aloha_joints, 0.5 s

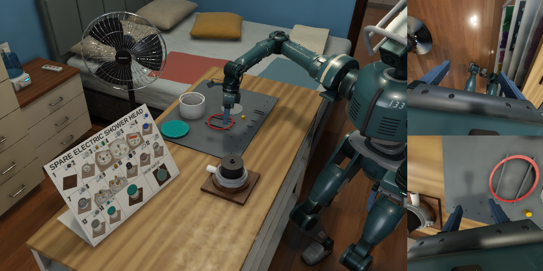R joints 60 99 -62 110 -85 73 55, 370 -475 901, 21 8 -97, -66 -73 -20, 60. L joints 135 52 -123 102 -64 90 -125, 435 276 1037, 0 0 -100, 22 -98 0, 110. Torso joints 325. Base. Camera 1212 490 1802, -48 -63 -61, -80 60 0
[2.361, 0.914, -2.143, 1.787, -1.114, 1.563, -2.183, 1.00, 1.040, 1.719, -1.089, 1.925, -1.482, 1.281, 0.962, 0.54, 0.325, 0.000, 0.000, 0.000]

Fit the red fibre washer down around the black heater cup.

[2.361, 0.913, -2.144, 1.788, -1.115, 1.563, -2.183, 1.00, 1.054, 1.905, -1.342, 1.705, -1.215, 1.128, 0.558, 0.44, 0.326, 0.000, 0.000, 0.000]
